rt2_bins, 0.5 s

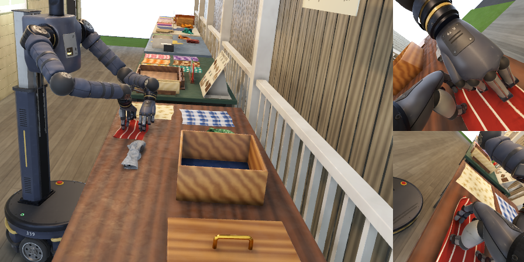R 432 -68 16, 0 -1 -100, -13 99 -1, 35, tips 15 22 125, 24 72 125, 6 72 125, -10 41 66, -22 39 60. L 528 -57 15, 0 0 -100, -12 99 0, 34, tips 15 -22 124, 24 -71 125, 6 -71 125, -10 -41 66, -22 -39 60. Base. Camera 1107 -1881 686, -16 93 -33, 98 20 8

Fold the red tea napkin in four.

0 128 128 125 128 128 128 186 128 133 127 128 125 128 128 125 128 128 128 128 128 128 128 127 128 128 128 128 128 184 128 124 129 128 132 128 128 131 128 128 128 128 128 128 128 128 128 128
